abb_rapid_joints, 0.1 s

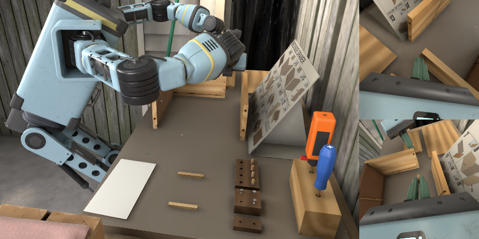R joints 118 71 -81 103 -55 56 -46, 548 -275 199, 30 73 -62, 92 -38 0, 6. L joints 131 9 -105 69 124 -49 145, 607 -88 138, 7 -60 -80, -99 -11 0, 0. Torso joints 345. Base. Camera 154 -1257 551, 19 87 -46, 98 -22 0
T_ROB_R: MoveAbsJ [118.4,71.4,-81.2,102.5,-55.0,55.8,-45.7], vmax, fine, tool0;
T_ROB_R: g_MoveTo 6.2;
T_ROB_L: MoveAbsJ [130.7,9.4,-104.6,69.0,124.1,-49.1,144.8], vmax, fine, tool0;
T_ROB_L: g_MoveTo 0.0;
Set_torso [345.4];
Set_base [0.0,0.0,0.0];

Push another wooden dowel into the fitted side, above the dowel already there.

T_ROB_R: MoveAbsJ [109.6,68.5,-79.2,104.1,-49.3,42.1,-52.9], vmax, fine, tool0;
T_ROB_R: g_MoveTo 0.0;
Set_base [0.1,0.0,0.0];
